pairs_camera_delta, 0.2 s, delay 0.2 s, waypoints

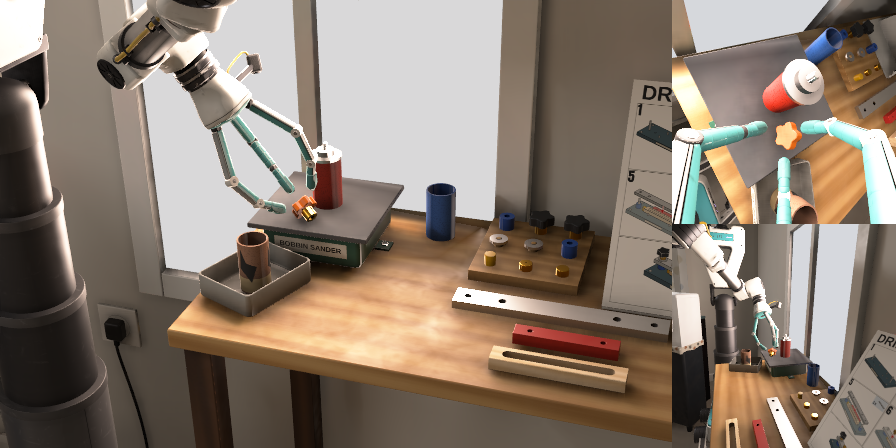R -62 -46 1526, 57 74 36, 23 27 -93, 47, tips 0 -30 200, 26 15 199, -26 15 199. Camera 777, -3 -88 -47

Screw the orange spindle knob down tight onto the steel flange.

position x=+11 y=+14 z=+7 rotation rx=-0.3 ry=+0.3 rz=-0.3 grip=-25 thumb thumb_x=+0 thumb_y=+10 thumb_z=+0 index index_x=-12 index_y=-6 index_z=+0 middle middle_x=+12 middle_y=-7 middle_z=+0
